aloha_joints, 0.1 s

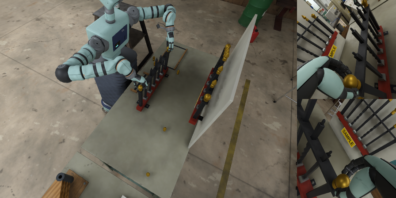R joints 68 100 -47 122 113 -71 46, 445 -302 257, -1 -1 -100, 94 35 -1, 31, tips 12 17 105, 20 61 105, 6 62 105. L joints 76 65 -44 121 110 -89 55, 445 119 256, 0 1 -100, -71 70 1, 30, tips 14 -18 104, 21 -61 105, 5 -61 105. Torso joints 265. Base. Camera 744 -801 1015, -23 49 -84, 88 48 4
[1.331, 1.137, -0.763, 2.111, 1.913, -1.562, 0.954, 0.37, 0.014, -0.018, 0.104, 0.021, -0.061, 0.105, 0.005, -0.061, 0.105, 1.195, 1.739, -0.823, 2.135, 1.966, -1.247, 0.807, 0.39, 0.012, 0.017, 0.105, 0.020, 0.061, 0.105, 0.006, 0.062, 0.105, 0.265, 0.000, 0.000, 0.000]

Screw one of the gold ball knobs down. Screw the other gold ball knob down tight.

[1.495, 1.140, -0.936, 2.196, 1.802, -1.725, 1.589, 0.38, 0.014, -0.018, 0.104, 0.021, -0.061, 0.105, 0.005, -0.060, 0.105, 1.127, 1.703, -0.776, 1.973, 2.309, -1.231, 0.140, 0.38, 0.012, 0.017, 0.105, 0.020, 0.060, 0.105, 0.006, 0.061, 0.105, 0.265, 0.000, 0.000, 0.000]
